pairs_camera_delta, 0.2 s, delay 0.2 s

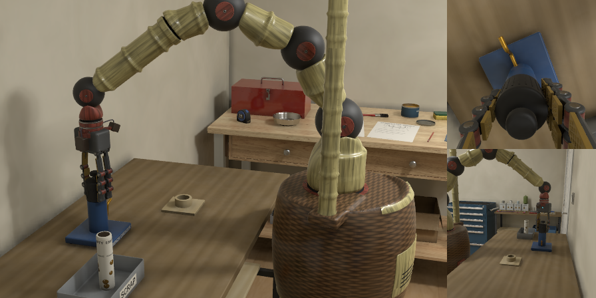R -354 114 1677, 0 95 32, 81 19 -56, 55. Camera 1628, 0 -95 -31

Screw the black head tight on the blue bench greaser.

position x=+1 y=+0 z=+0 rotation rx=+0.0 ry=+27.2 rz=+8.9 grip=-8
